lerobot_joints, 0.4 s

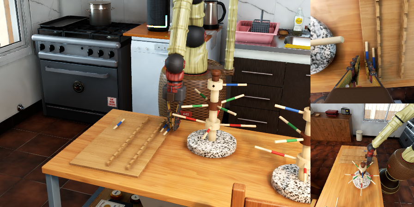R joints 1 9 44 97 -1 30 10, 519 -7 38, 1 -1 -100, -16 -99 1, 16. Torso joints 177. Base. Camera 2093 287 795, -90 -21 -38, -23 97 0
{"j1.pos": 0.6, "j2.pos": 9.0, "j3.pos": 43.6, "j4.pos": 96.8, "j5.pos": -1.0, "j6.pos": 30.1, "j7.pos": 9.5, "grip.pos": 12, "t1.pos": 177.1, "forward.pos": 0.0, "left.pos": 0.0, "turn_left.pos": 0.0}

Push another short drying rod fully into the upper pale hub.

{"j1.pos": 1.5, "j2.pos": 7.8, "j3.pos": 43.3, "j4.pos": 97.6, "j5.pos": -0.5, "j6.pos": 30.8, "j7.pos": 8.1, "grip.pos": 13, "t1.pos": 177.0, "forward.pos": 0.0, "left.pos": 0.0, "turn_left.pos": 0.0}
